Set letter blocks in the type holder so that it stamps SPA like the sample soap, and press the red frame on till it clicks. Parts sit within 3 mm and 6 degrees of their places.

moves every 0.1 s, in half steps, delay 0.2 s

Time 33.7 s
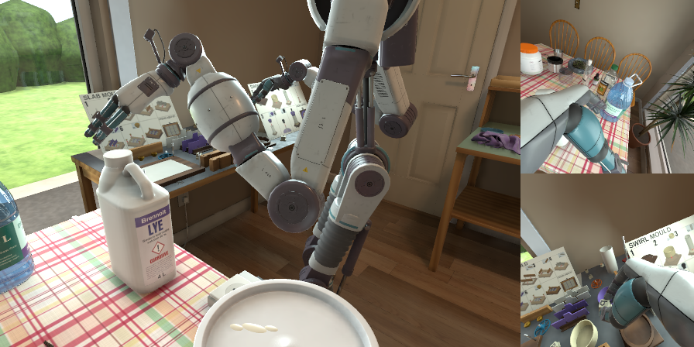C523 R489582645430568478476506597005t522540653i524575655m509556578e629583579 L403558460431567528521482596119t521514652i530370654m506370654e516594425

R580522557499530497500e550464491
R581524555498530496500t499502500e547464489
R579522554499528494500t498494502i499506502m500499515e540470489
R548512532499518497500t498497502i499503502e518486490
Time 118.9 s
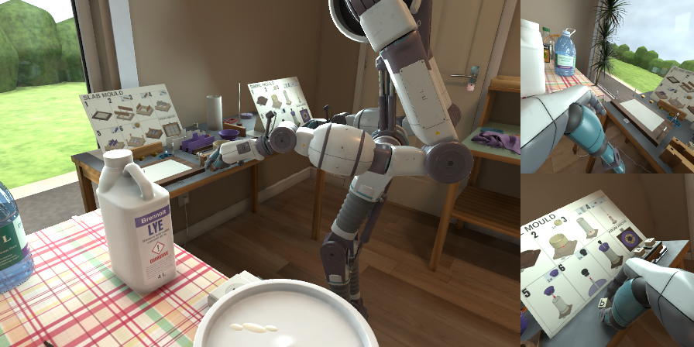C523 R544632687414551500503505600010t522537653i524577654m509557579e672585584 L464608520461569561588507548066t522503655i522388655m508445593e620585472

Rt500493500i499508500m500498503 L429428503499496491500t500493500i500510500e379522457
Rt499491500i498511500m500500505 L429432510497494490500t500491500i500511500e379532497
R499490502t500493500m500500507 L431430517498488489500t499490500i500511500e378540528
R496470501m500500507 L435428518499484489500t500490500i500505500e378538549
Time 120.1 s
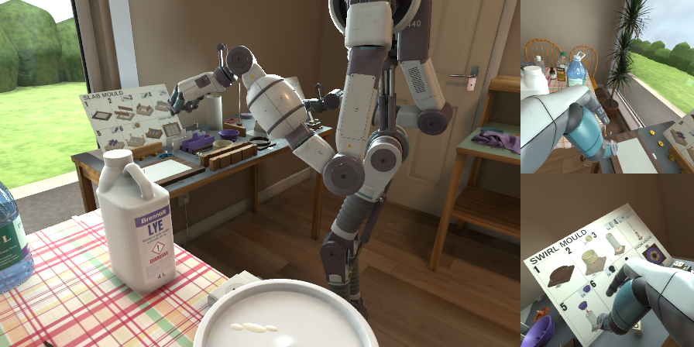C523 R530607687417555493495505600025t522526653i522589655m509555591e673586598 L431564527452575546569500572024t521474653i522414655m508446593e556599480

R432410502503484491500e452510610 L498496499
R436414502503486491500e448504611
R440412503503486491500e442500609
R440408503505486491500e432496608
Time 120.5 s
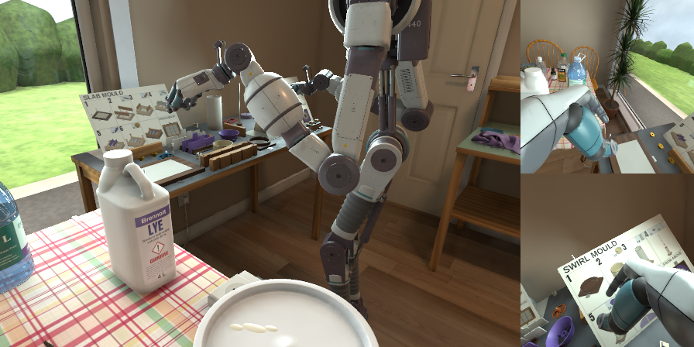C523 R516589687423562485484504599025t522526653i522589655m509554593e665589621 L430564527452575546569500573025t521473653i522411655m508446593e552599482

R443408500505488491500e426492606
R444408496505490491500
R444408496505490491500
R445408494504490493500
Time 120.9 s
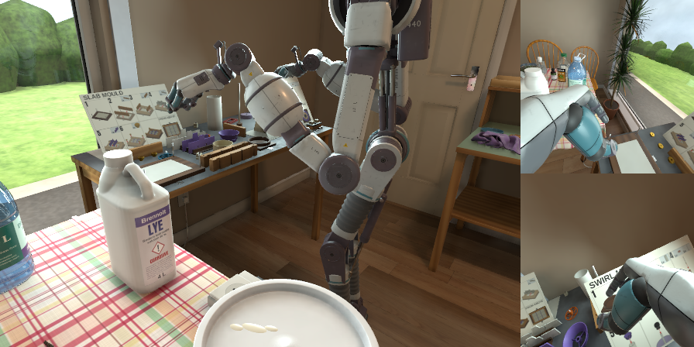C523 R503569687428567481476502597025t522526653i522589655m509554593e650588644 L430564527452575545569500573024t521473653i522411655m508446593e553599482

R451416496504492493500
R457426496502494494500
R469444498501494496500e440476553
R479464499501496496500e462480538
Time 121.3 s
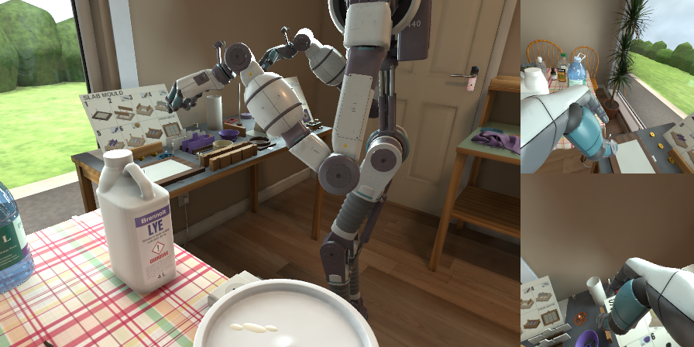C523 R492550686433572479470500595025t522526653i522589655m509554593e630585662 L430564527452575546569500573024t521473653i522411655m508446593e552599482

R492482499501498498500
hold
R500502500
hold
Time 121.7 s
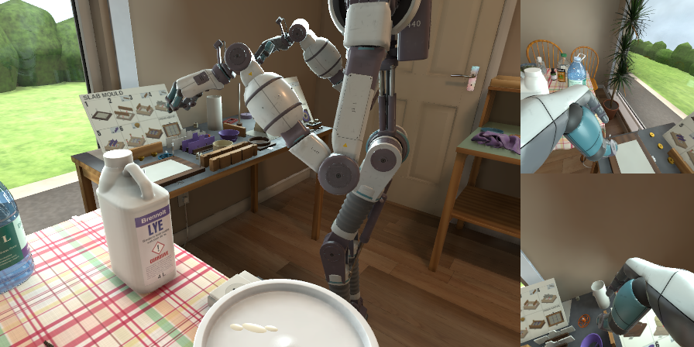C523 R488544685435573478467500595025t522526653i522589655m509554593e620581671 L430563527452575546569500572024t521473653i522411655m508446593e552599482

hold
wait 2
L497498501
hold
hold
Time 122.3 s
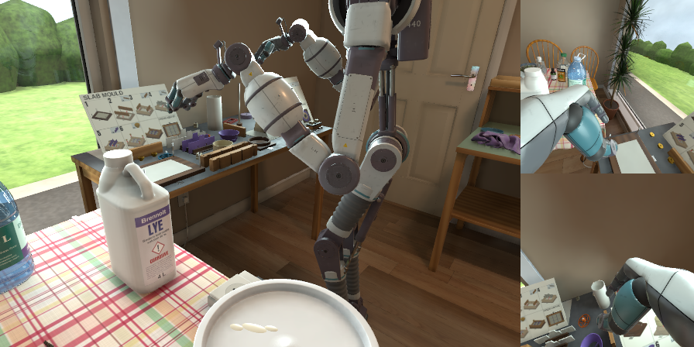C523 R488544685435573478467500595025t522526653i522589655m509554593e620581670 L430563527452575546569500572024t521473653i522411655m508446593e552599482

hold
hold
B500498500
B500496501
B499494501
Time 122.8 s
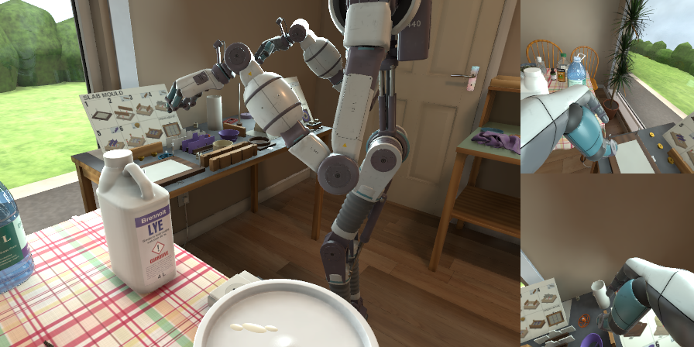C523 R488544685435573478467500595025t522526653i522589655m509554593e620581670 L430563527452575546569500572024t521473653i522411655m508446593e552599482

B499493501
B499491502
B499488503
B499486503
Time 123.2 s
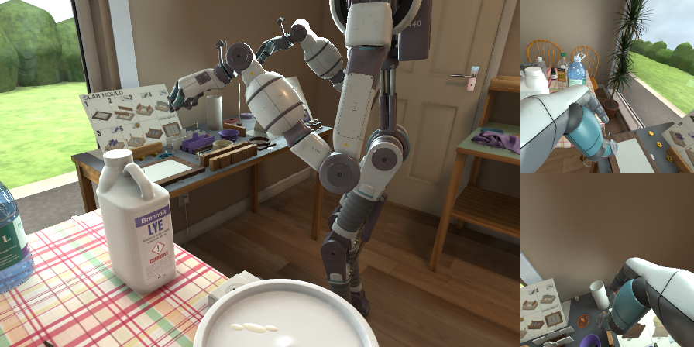C523 R489544688435573478467500594025t522526653i522589655m509554593e621581672 L431563529452575546569500573024t521473653i522411655m508446593e553599484

B499485503
B499483503
B498481503
B498479504
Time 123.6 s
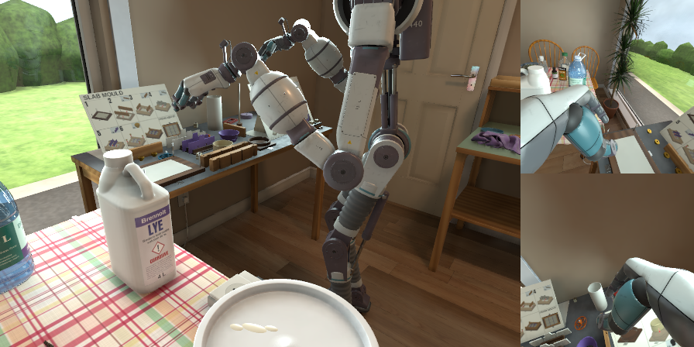C523 R491544692436573477466500594025t522526653i522589655m509554593e622581678 L435563533451575545568500573024t521473653i522411655m508446593e557599489

B498477504
B498476504
B498475505
B498473506
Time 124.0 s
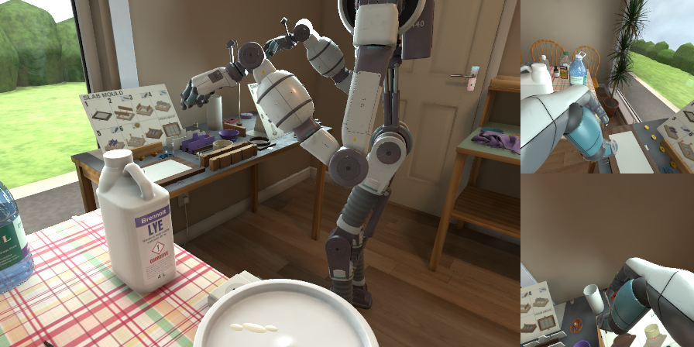C523 R494544699436573476465500594025t522526653i522589655m509554593e626581686 L440563539451575545567500574024t521473653i522411655m508446593e562599496

B498471506
B498470505
B497469505
B497467506
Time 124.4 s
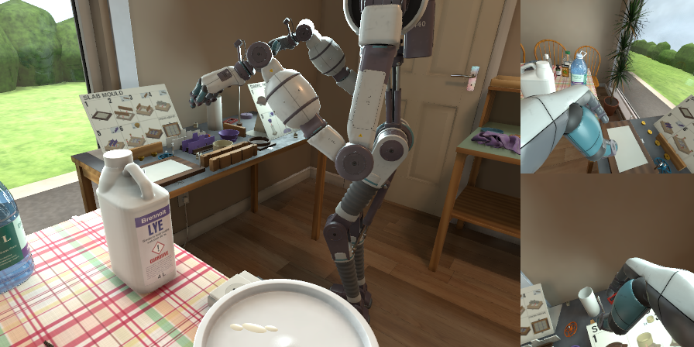C523 R497544708436573475464500593025t522526653i522589655m509554593e629581697 L446563547450575544566500575024t521473653i522411655m508446593e569599506

B497466507
B497465507
B497464507
B497463507
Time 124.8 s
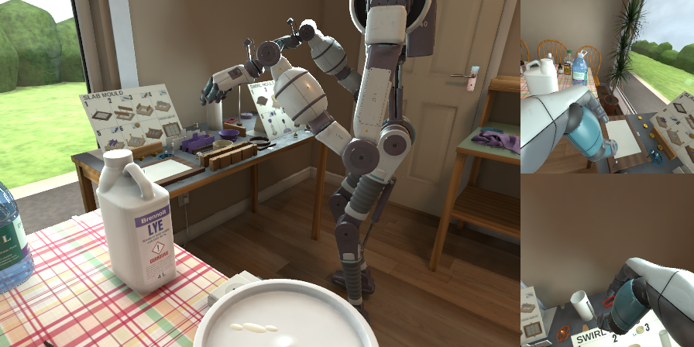C523 R502544719437573474462500592025t522526653i522589655m509554593e634581710 L453563557449575543565500576024t521473653i522411655m508446593e577599518

B497463507
B497462507
B497461507
B497461507
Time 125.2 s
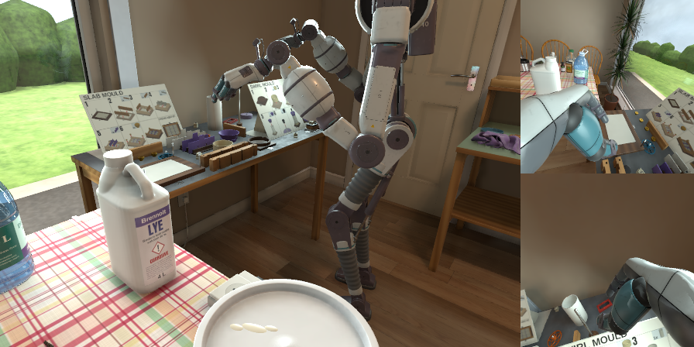C523 R506544731437573473460500592025t522526653i522589655m509554593e638581725 L461563569448575542563500578024t521473653i522411655m508446593e585599532

B497460508
B497460508
B497460508
B497459507
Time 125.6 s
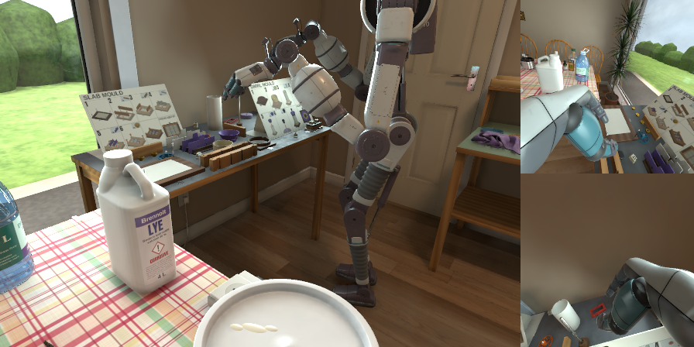C523 R510544743438573471458500591025t522526653i522589655m509554593e643581741 L468563579448575541561500579024t521473653i522411655m508446593e594599547

B497459508
B497460508
B497460508
B497460507
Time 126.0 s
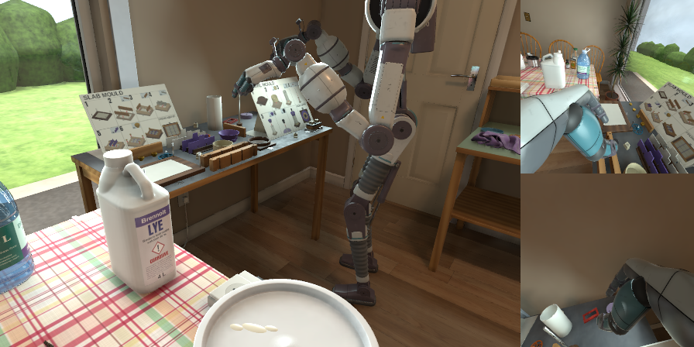C523 R515544758439573470456500590025t522526653i522589655m509554593e647581758 L477563594447575539559500581024t521473653i522411655m508446593e603599562

B496460507
B496461507
B497461508
B497462508
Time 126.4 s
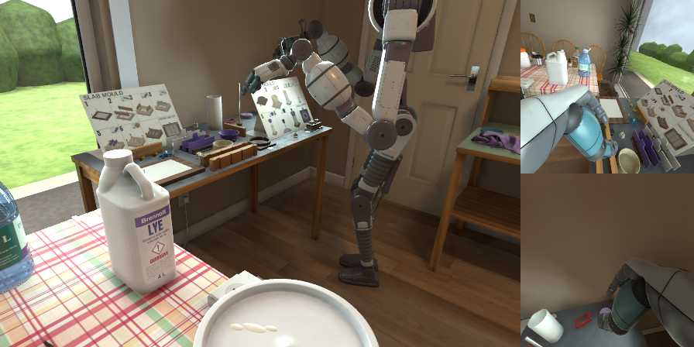C523 R519544772439573468454500589025t522526653i522589655m509554593e651581774 L485563606446575538557500582024t521473653i522411655m508446593e611599578

B497463507
B497464506
B498465506
B498465507
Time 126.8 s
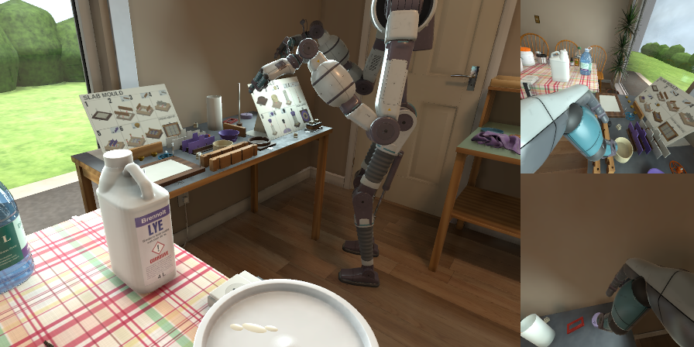C523 R522544784440573467452500588025t522526653i522589655m509554593e654581790 L492563618445575537556500583024t521473653i522411655m508446593e619599593

L500500500 B497466507
B497468506
B497470506
B498471506
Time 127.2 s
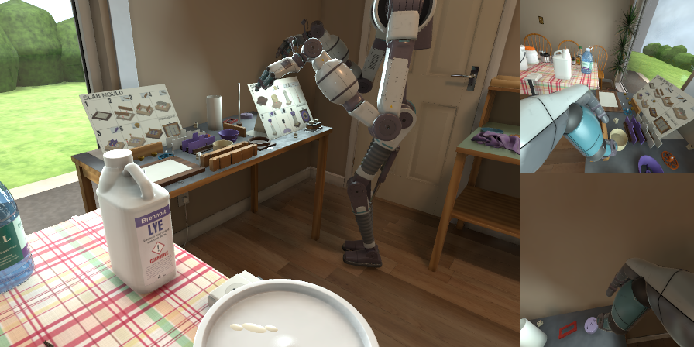C523 R525544796441573466450500587025t522526653i522589655m509554593e657581805 L498563630444575536554500584024t521473653i522411655m508446593e626599607

B498472505
B498473505
B498475505
B498476504
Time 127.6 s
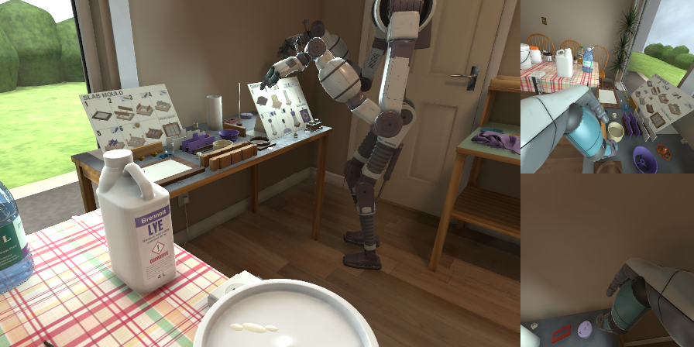C523 R527544806441573465448500586025t522526653i522589655m509554593e659581817 L503563639444575535552500585024t521473653i522411655m508446593e631599619

B498478504
B498480504
B498482504
B499484503
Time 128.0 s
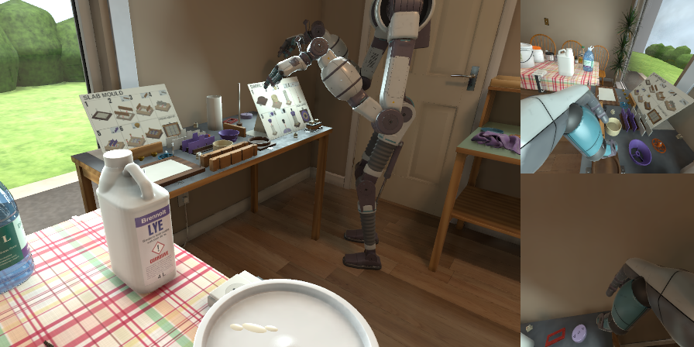C523 R529544814442573464447500585025t522526653i522589655m509554593e660581827 L507563647443575534551500586024t521473653i522411655m508446593e636599629

B499486502
B499487502
B499489502
B499491502
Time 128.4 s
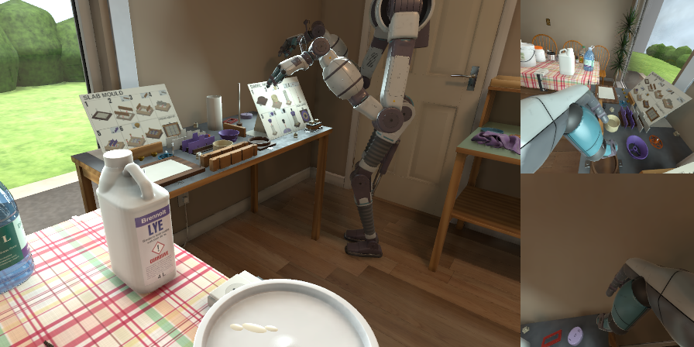C523 R530544819442573464447500585025t522526653i522589655m509554593e661581834 L509563652443575533551500586024t521473653i522411655m508446593e638599635

B499493501
B500495501
hold
B500498501
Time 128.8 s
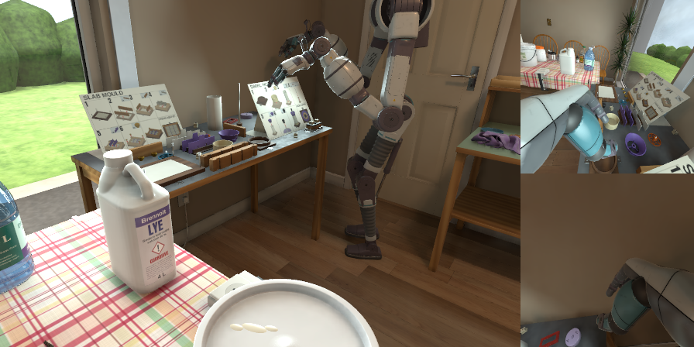C523 R531544822442573463446500584025t522526653i522589655m509554593e662581838 L511563655443575533550500587024t521473653i522411655m508446593e640599639

B498494506
B496487515
B493480523
B491473529
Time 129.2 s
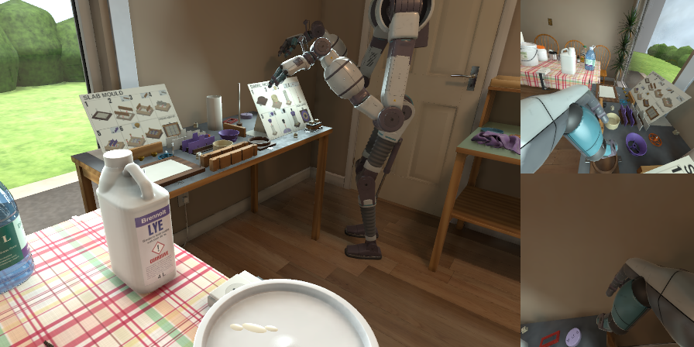C523 R529544822443573463445500584025t522526653i522589655m509554593e662581840 L512564654442575533549500587024t521473653i522411655m508446593e641599641

B491469533
B491468535
B491470534
B491473530
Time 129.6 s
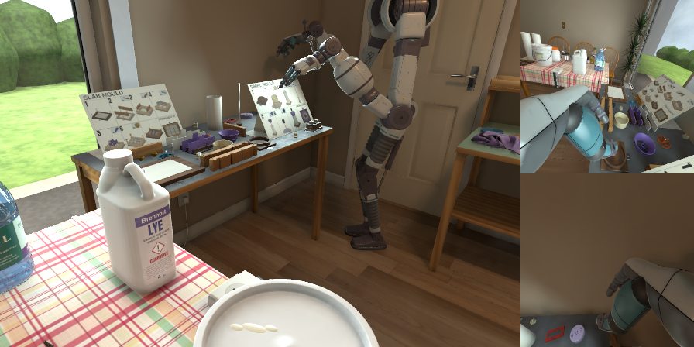C523 R527544821446573458438500578025t522526653i522589655m509554593e657581849 L525563653439575527541500591024t521473653i522411655m508446593e653599649

B493479524
B496486516
B498493508
hold
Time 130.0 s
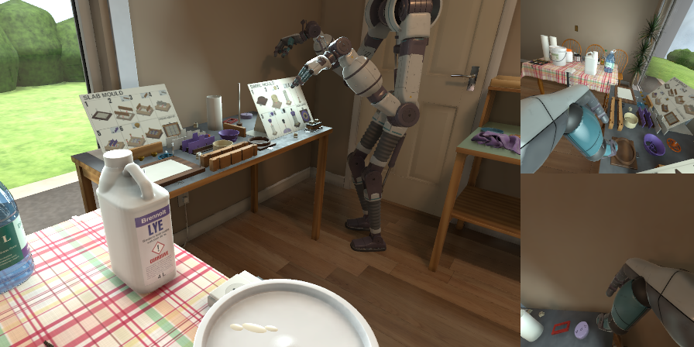C523 R524544820450573453431500573025t522526653i522589655m509554593e650581859 L537563652437575522533500594024t521473653i522411655m508446593e665599660

hold
hold
hold
hold
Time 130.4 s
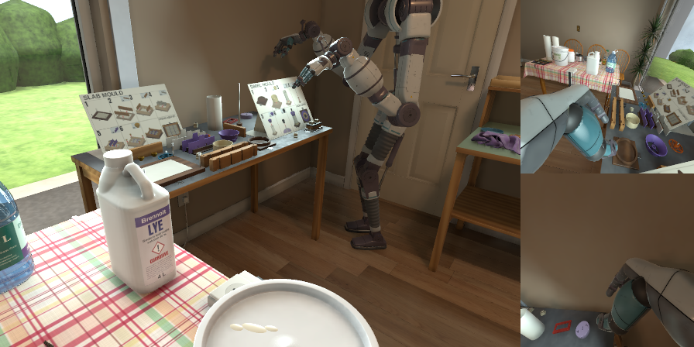C523 R523544819451573453431500572025t522526653i522589655m509554593e649581861 L537563651437575521532500595024t521473653i522411655m508446593e667599661

hold
hold
hold
E505500
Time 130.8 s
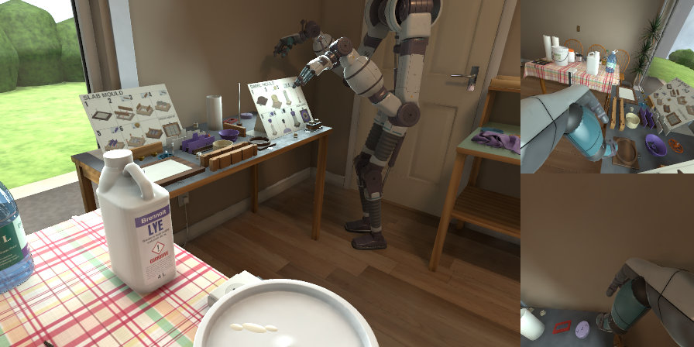C523 R524544819451573453431500572025t522526653i522589655m509554593e649581861 L537563651437575521532500595024t521473653i522411655m508446593e667599661

E525500
E556500
E590500
E616500
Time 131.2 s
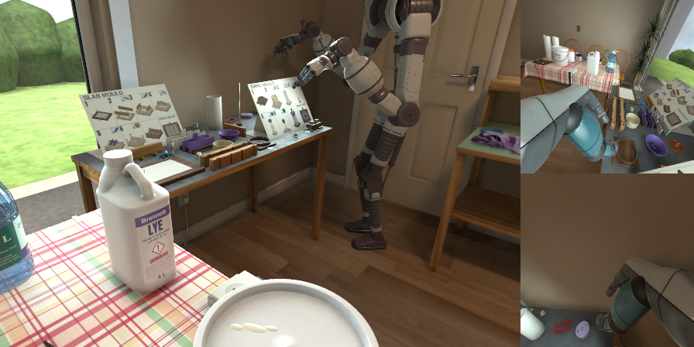C523 R524544819451573453431500572025t522526653i522589655m509554593e649581861 L537563651437575521532500595024t521473653i522411655m508446593e667599661

E630500
E628500
E612500
E581500
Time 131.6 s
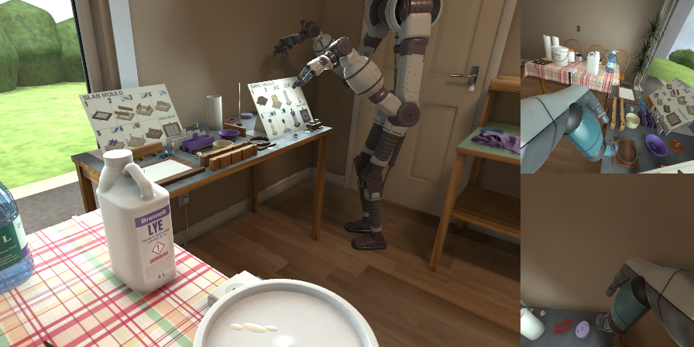C523 R524544819451573453431500572025t522526653i522589655m509554593e649581861 L537563651437575521532500595024t521473653i522411655m508446593e667599661

hold
hold
hold
hold
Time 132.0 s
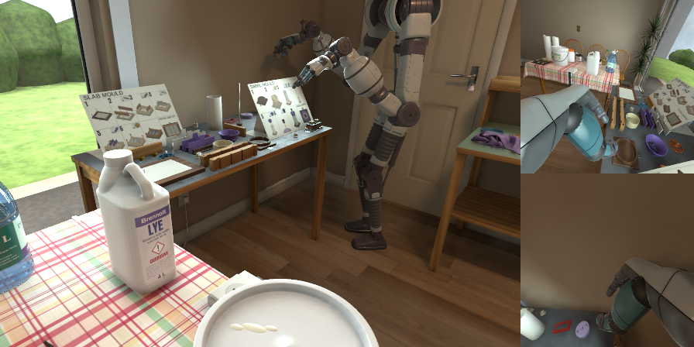C523 R524544819451573453431500572025t522526653i522589655m509554593e649581861 L537563651437575521532500595024t521473653i522411655m508446593e667599661

hold
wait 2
L494488503504498496500
L485480511507496493500
L480484526505494486500
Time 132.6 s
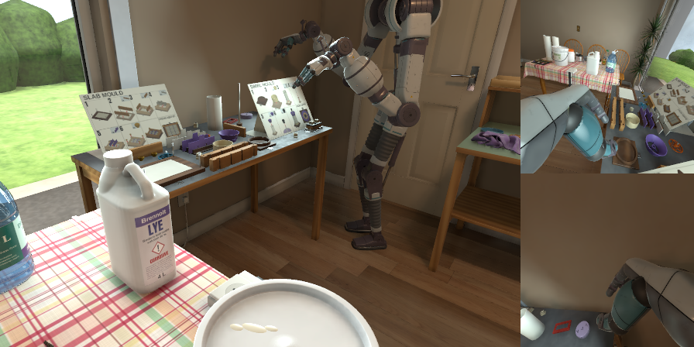C523 R524544819451573453431500572025t522526653i522589655m509554593e649581861 L537563651438575522532499595024t521473653i522411655m508446593e667599661

L482496545504490482500e426494516
L492516566497488484500e450492500
L501538580489486485500e476496496
L508552589483482490500e494504520
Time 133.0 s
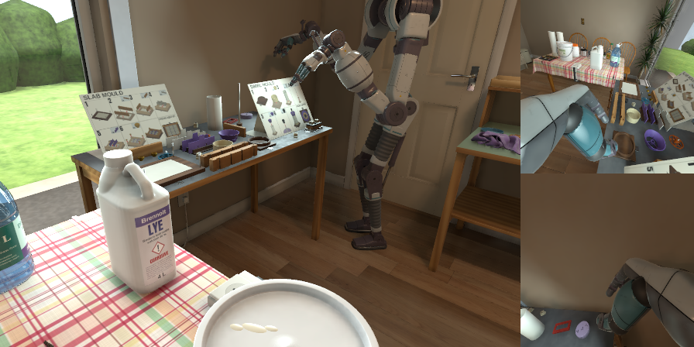C523 R523544819451573453431500572025t522526653i522589655m509554593e649581861 L534561658443580521526493596024t521473653i522411655m508446593e653598664

L510552593480480496500e506508543
L514562594478480502500e522512550
L514566590477480508500e532512549
L520580572485482511500e549512540
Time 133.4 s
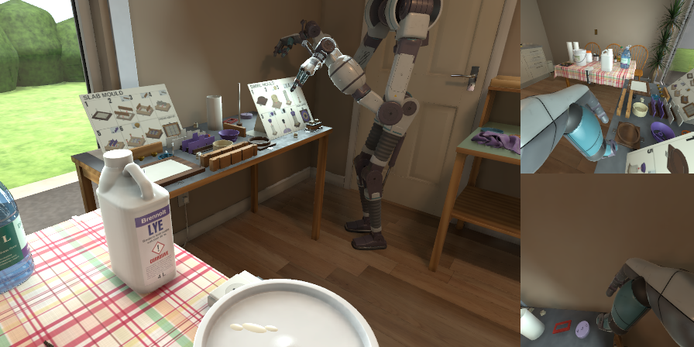C523 R524544819451573453431500572025t522526653i522589655m509554593e649581861 L536572677446584502511505599024t521473653i522411655m508446593e651599668

L524586550493486513500e564510526
L530600527501492510500e578508509
L531602509509498507500e581504495
L532602497514500505500e582498485
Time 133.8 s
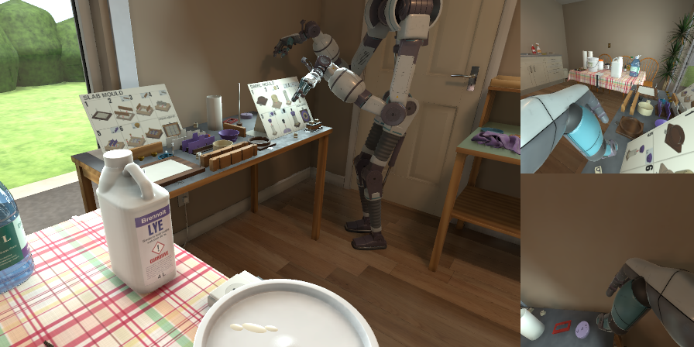C523 R524544819451573453431500572025t522526653i522589655m509554593e649581861 L540590690440579486498516599024t521473653i522411655m508446593e661601677

L531600493516500505500e566492462
L529590494516500505500e543490446
L524578498514498503500e535492463
L518556504510498501500e527496492
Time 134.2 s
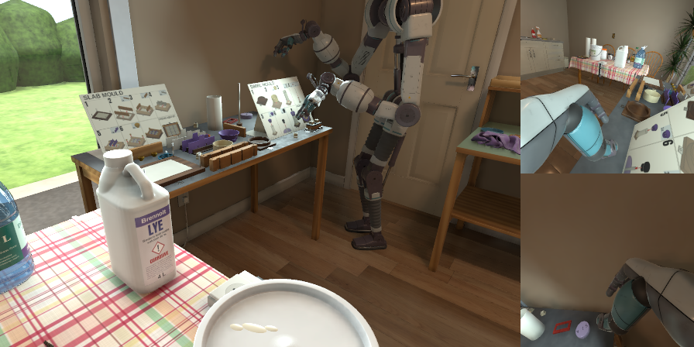C523 R524544819451573453431500572025t522526653i522589655m509554593e649581861 L546611690436577493496506600024t521473653i522411655m508446593e677601673

L509532509506498501500e516498505
L507518507
hold
hold
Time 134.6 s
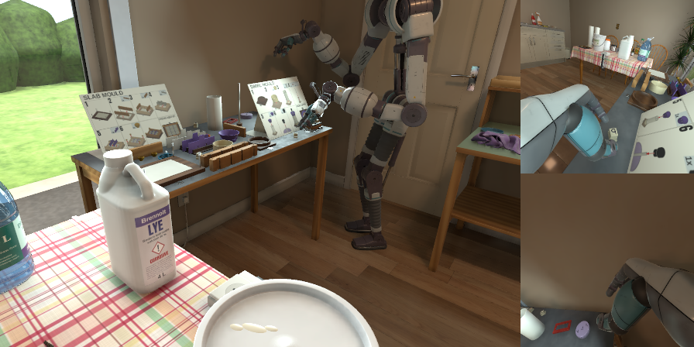C523 R524544819451573453431500572025t522526653i522589655m509554593e649581861 L550622691435576497495500600024t521473653i522411655m508446593e683600669

hold
hold
L498500500
L498504498
L497506494
